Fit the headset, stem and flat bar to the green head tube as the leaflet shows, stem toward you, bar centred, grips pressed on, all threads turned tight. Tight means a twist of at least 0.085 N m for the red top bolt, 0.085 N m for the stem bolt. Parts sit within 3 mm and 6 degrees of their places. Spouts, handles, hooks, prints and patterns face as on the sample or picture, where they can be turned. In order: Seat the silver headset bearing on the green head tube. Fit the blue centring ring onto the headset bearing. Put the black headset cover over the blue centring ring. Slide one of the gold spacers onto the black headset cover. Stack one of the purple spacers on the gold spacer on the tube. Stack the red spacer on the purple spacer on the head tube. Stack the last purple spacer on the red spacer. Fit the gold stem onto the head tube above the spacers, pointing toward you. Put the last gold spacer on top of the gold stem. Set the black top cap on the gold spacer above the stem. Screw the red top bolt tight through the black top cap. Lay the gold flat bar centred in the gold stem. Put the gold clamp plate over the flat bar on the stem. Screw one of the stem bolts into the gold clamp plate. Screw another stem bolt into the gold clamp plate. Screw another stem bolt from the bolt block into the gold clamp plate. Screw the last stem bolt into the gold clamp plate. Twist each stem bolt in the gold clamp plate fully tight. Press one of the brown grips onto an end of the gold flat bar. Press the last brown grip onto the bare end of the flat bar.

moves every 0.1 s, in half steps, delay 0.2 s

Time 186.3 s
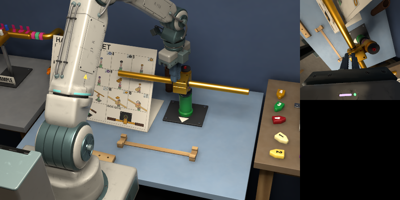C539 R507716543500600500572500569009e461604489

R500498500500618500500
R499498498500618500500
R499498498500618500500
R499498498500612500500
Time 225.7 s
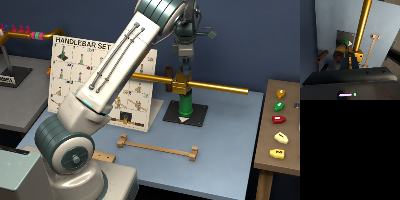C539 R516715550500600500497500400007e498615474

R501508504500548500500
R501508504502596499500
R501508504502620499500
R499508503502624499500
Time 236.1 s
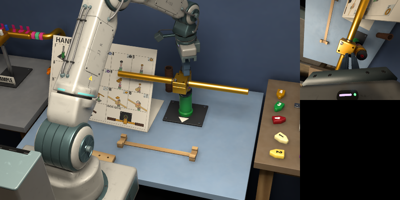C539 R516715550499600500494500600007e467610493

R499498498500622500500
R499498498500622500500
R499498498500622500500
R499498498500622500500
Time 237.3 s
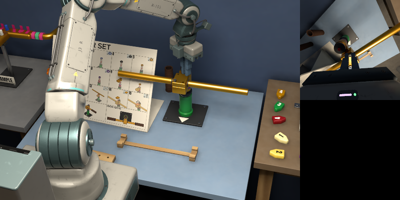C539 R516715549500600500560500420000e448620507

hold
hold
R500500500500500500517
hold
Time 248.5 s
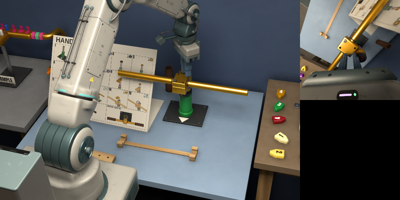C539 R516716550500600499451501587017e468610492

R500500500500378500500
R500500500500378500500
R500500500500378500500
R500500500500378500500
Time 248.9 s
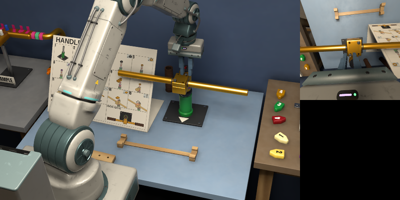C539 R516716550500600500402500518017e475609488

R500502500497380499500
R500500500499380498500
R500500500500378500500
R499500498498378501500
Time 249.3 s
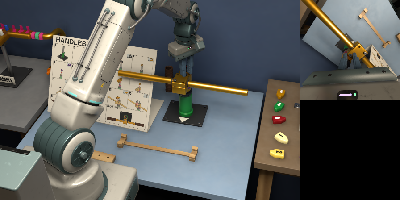C539 R516716550501600500423500437017e481609483

R500500500498378501500
R500500500500378500500
R500500500500378500500
R499502498500378500500e528510484
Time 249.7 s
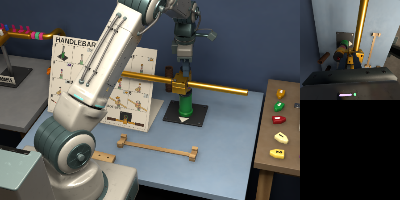C539 R516715550500600500499500400017e488611479

R500504500498378501500
R500504500498378501500
R500504500500390500500e545526476
R500502500500432500500
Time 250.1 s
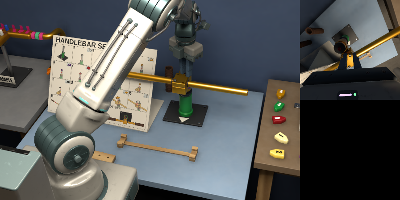C539 R516716550500600500583500444017e496614475

hold
hold
R498500501500500500500
hold
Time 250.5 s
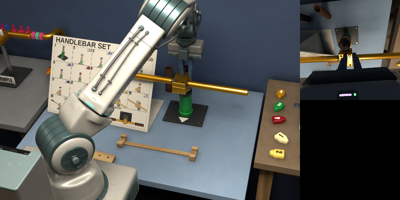C539 R516716550500600500596500471017e500616473

hold
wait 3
R499502498
hold
hold
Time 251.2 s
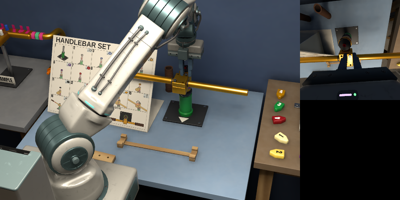C539 R516716550500600500596500471017e500616473

R500498500500500500483
hold
R500500500
hold
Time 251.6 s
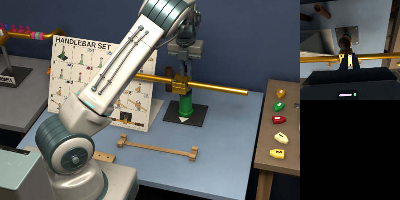C539 R516716550500600500596500471009e500616473

hold
R500500500500530500500
R500500500500578500500
R500500500500610500500
R500500500500620500500
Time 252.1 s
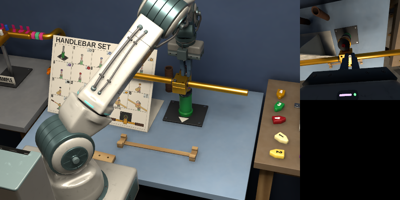C539 R516716550500600500586500449009e499615474

R500500500502622499500
R502500499501622497500
R500498500499622498500
R500498500500622500500
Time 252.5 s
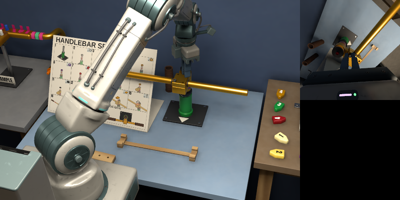C539 R516717550500600501527501404009e494613476

R500498500500622500500
R500498500500622500500
R500498500500622500500
R500498500500622500500
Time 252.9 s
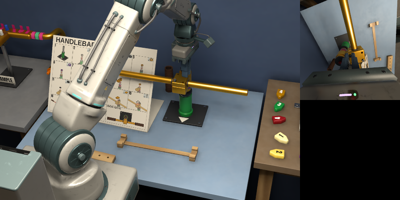C539 R516717549500600500435500424009e485610482

R502498499500622500500
R502498499500622500500
R502498499500622500500
R500498500500622500500
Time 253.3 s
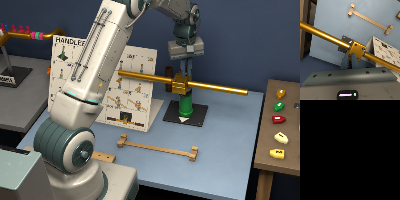C539 R516717549500600500400500490009e480609485

R500498500499622498500
R500498500499622498500
R500498500500622500500
R502498499502622499500
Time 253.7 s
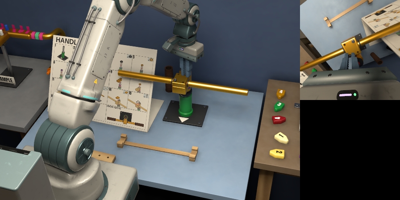C539 R516717549500600499437500577008e471610490

R502498499499622498500
R500498500499622498500
R499498498500622500500
R499498498500620500500
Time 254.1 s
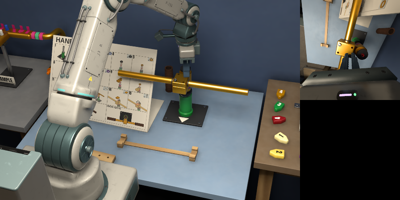C539 R516717550500600500508500600008e467611494

R500498500500622500500
R500498500500622500500
R502498499500622500500
R502498499500622500500
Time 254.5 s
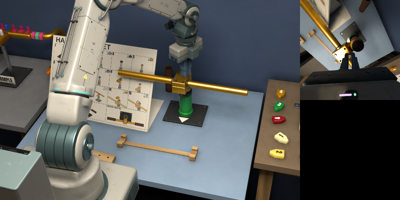C539 R516717550499600500587501549008e459614499

R502500499500622500500
R502498499499622498500
R502498499499620498500
R502500499499616498500
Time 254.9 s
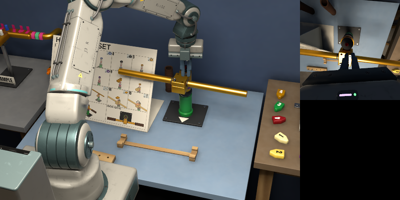C539 R516717549499600500594501466008e453617504

R502500499500594500500e468526524
R502498499500552500500
hold
hold
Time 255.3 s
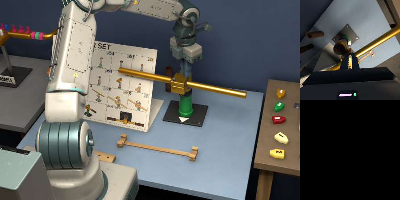C539 R516717550499600500557501418009e448621507

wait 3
R501498497
hold
hold
R501498497500500500510
R501498497500500500508
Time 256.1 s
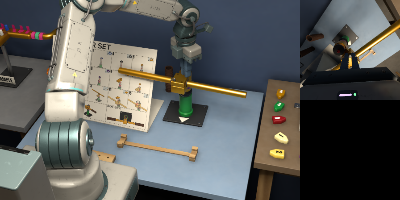C539 R516717550500600500555501416009e447622508

hold
hold
R498500501499478498500
R500498500499434498500
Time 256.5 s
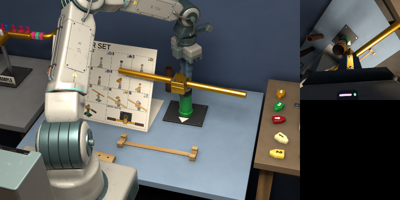C539 R516716549500600501555501416017e447621508

R500496500500396500500
R502496499500380500500
R500498500500378500500
R498498501500378500500
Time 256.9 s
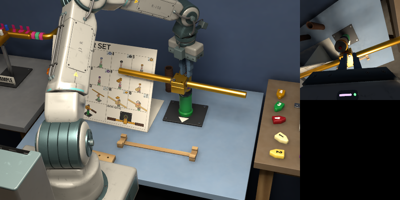C539 R516716549500600500589500455017e451617504

R498498501500378500500
R500500500500378500500
R500500500498378501500
R500500500497378499500
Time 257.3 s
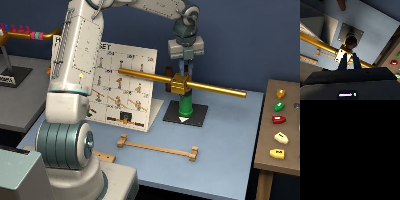C539 R516716549500600500592500539017e458613499

R500498500500378500500
R500500500500378500500
R502500499500378500500
R500502500500378500500
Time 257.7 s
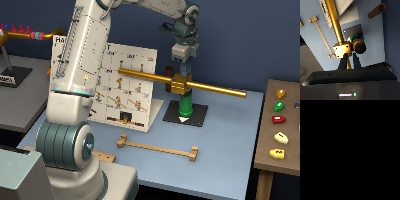C539 R516716550500600500539500592017e462611496

R500502500500378500500
R500504500498378501500
R502502499498400501500
R500500500500446500500
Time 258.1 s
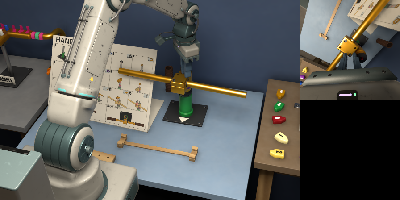C539 R516716550500600500454500589017e469609492

hold
hold
hold
hold
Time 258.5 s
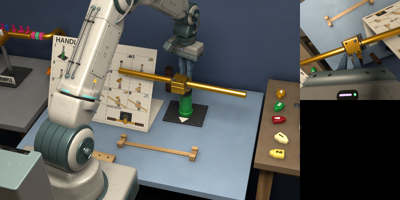C539 R516716550500600500420500559017e473609490

hold
R500502500
hold
hold
hold
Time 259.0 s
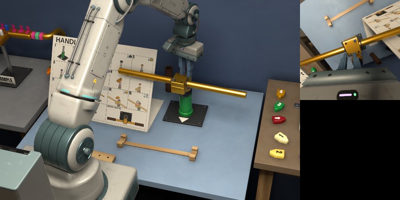C539 R516717550500600500420500560017e473609490

R497500499
R495500497500500500483
hold
hold
hold
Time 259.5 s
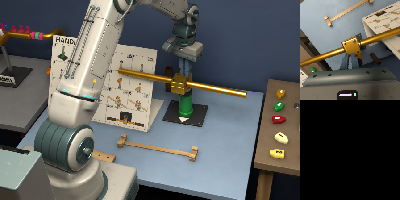C539 R515717550500600500420500560009e472609490

R497500499500508500500
R497500499500548500500
R499500498501594502500
R499500498501618502500
R500500500500622500500
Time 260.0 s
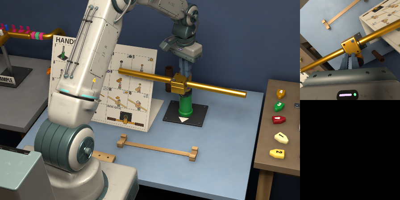C539 R515717549500600500435500576009e471609490

R500500500500622500500e460512526
R502500499500622500500
R502500499500624500500
R502500499500624500500
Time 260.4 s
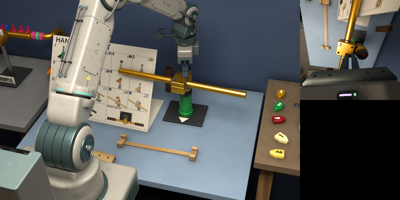C539 R515717549500600500515500599008e465611495

R502500499500624500500
R500502500500622500500
R500502500500622500500
R500502500500622500500
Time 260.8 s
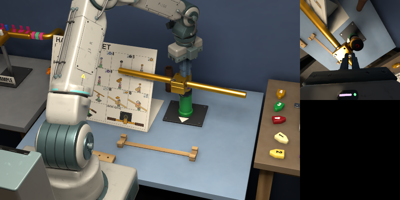C539 R516717549500600500591500542008e456614500

R500502500501622502500
R500502500500624500500
R500502500500624500500
R500502500500616500500
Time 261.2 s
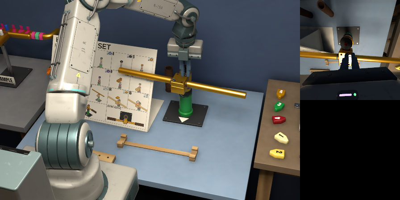C539 R515717549500600501591501457009e450618505

R500502500500574500500
hold
R500500500498506501500
hold
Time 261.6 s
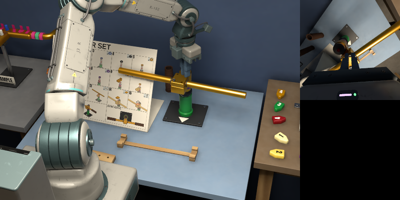C539 R516717549500600501556501417008e447621507

hold
R500502500500500500510
hold
hold
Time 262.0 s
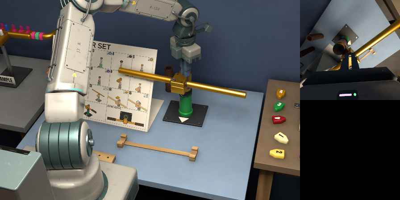C539 R516717549500600500555500416008e447622508

hold
R500498500500498500500
R500498500500466500500
R500498500500418500500
R502498499500388500500
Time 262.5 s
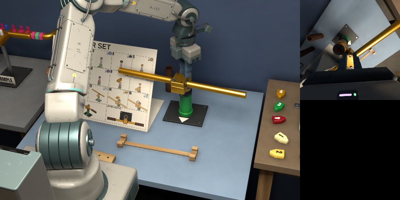C539 R515717549500600500555500416018e447622508

R501496497500380500500
R500496500500378500500
R500498500500378500500
R500500500500378500500
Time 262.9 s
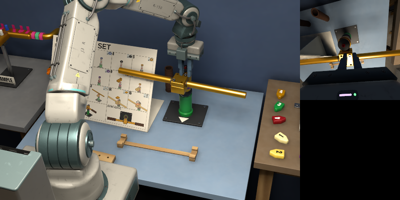C539 R515716549500600500598500481018e453616503

R500500500500378500500
R500500500500378500500
R502500499500378500500
R502500499500378500500
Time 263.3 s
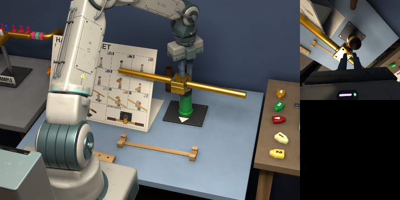C539 R515716549500600500584500555018e458613499

R499500498500378500500
R500498500500378500500e524490483
R500500500500378500500
R500500500498378501500
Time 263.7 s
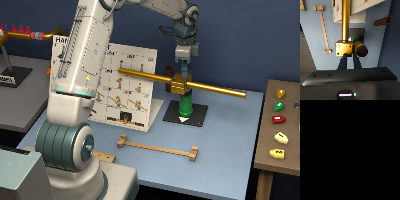C539 R516716549500600500512500599018e464611495

R501500497498378501500
R502500499500378500500
R500502500500378500500
R500504500500380500500
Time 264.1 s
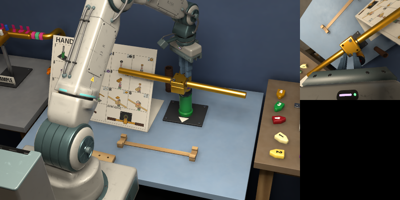C539 R516716549500600499431500573018e470609491

R500504500500380500500
R500502500500412500500
R500500500500460500500
hold
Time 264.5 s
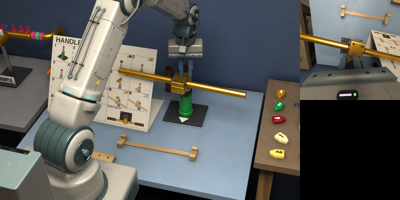C539 R516717549500600500400500495018e477609487

hold
R499500498
R497500499500500500482
hold
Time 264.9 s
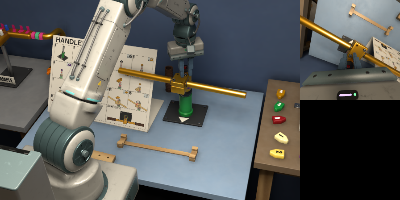C539 R516717549500600500403500477018e478609486

R498500501
hold
R498500501500508500500
R498500501500548500500
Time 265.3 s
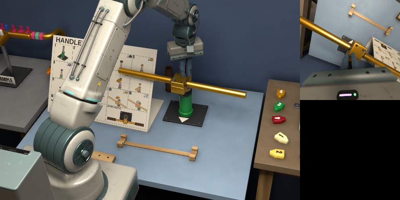C539 R515717549500600500403500477008e478609486

R500500500500592500500
R500500500500618500500
R500500500500624500500
R500500500500624500500
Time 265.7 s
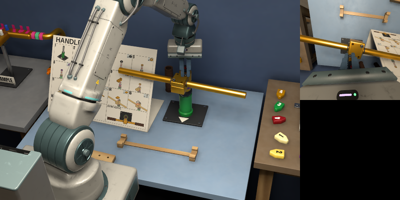C539 R515717549500600500405500530009e474609489

R500500500500622500500
R500500500502622499500
R500500500502622499500
R500500500500624500500
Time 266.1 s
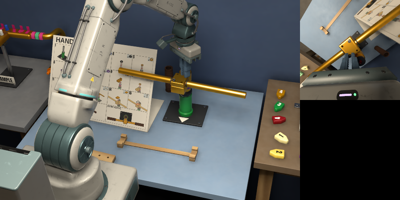C539 R515717549500600499452500588009e469610492

R502500499500624500500
R502500499500622500500
R500500500500622500500
R500500500500622500500
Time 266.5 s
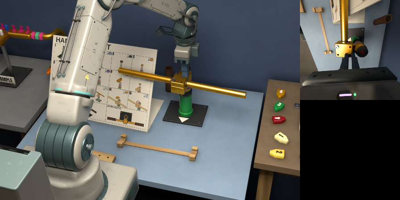C539 R515717549500600500537500593009e463611496

R500500500500624500500
R500500500500624500500
R500502500500622500500
R500500500502622499500
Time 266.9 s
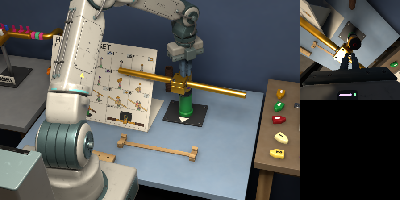C539 R515717549499600500598501521009e455615502

R500500500502624499500
R500500500500624500500
R500502500498614501500
R500502500500574500500
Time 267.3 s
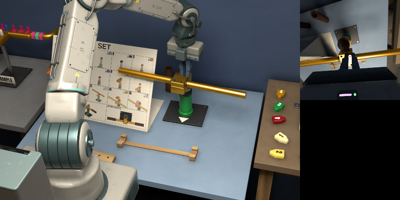C539 R515717549500600501585501447009e450618505

R500500500500530500500
hold
hold
R500502500500500500510
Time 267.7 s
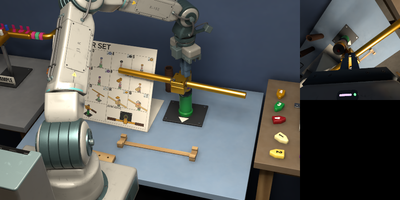C539 R516717549500600500554500416008e447622508

hold
hold
hold
hold
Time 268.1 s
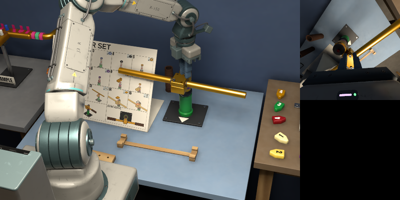C539 R515717549500600500554501416018e447622508

hold
R500482500e493498498
R495464497500496500500e485488492
R475456489500482500500
R451464479500466500500
R426480468500448500500
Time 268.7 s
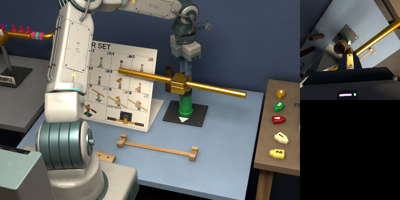C539 R515713549500600500556500417018e444619506

R408496459500434500500
R401508456500430500500
R399516456498428501503
R399524458498428501500
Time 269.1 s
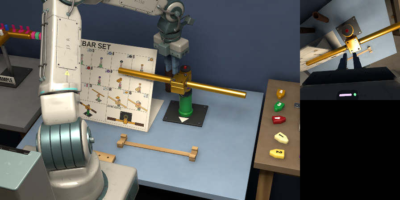C539 R501709543500600501580501440018e437610499

R399528458500428500500
R401534457500430500500
R401540457500430500500
R401548457500428500500
